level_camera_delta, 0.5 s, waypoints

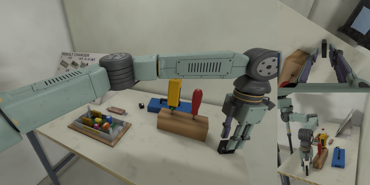R 292 320 303, 0 100 0, 5 0 -100, 34. Base. Camera 1182, -1 43 90, 100 3 0

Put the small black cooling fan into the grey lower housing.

R500514500500500500466 B500500500
